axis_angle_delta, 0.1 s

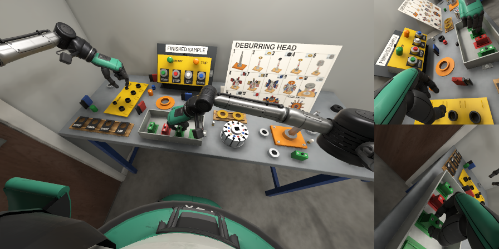R 406 95 39, 17 -4 -98, -4 100 -5, 6, tips 16 33 124, 15 62 125, 7 45 63, -10 43 56, -22 42 51. L 547 387 134, -1 0 -100, -36 93 1, 15, tips 15 -25 124, 15 -69 125, 6 -43 74, -10 -40 66, -21 -39 59. Base. Head 9 49. Camera 113 12 488, 58 10 -81, 15 -99 -1

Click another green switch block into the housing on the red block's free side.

right position: 0.0 0.1 -0.5; gripper: 0.0; thumb: 0.0 1.7 -0.5; index: 0.3 -1.8 -0.6; middle: 0.0 0.0 0.1; ring: 0.0 0.0 0.0; little: 0.0 0.0 0.0
left gripper: 1.5; thumb: 0.0 0.0 0.0; index: 0.0 0.1 0.0; middle: 0.0 0.0 0.0; ring: 0.0 0.0 0.0; little: 0.0 0.0 0.0
base: 0.0 0.0 0.0
head: -0.1 -0.1
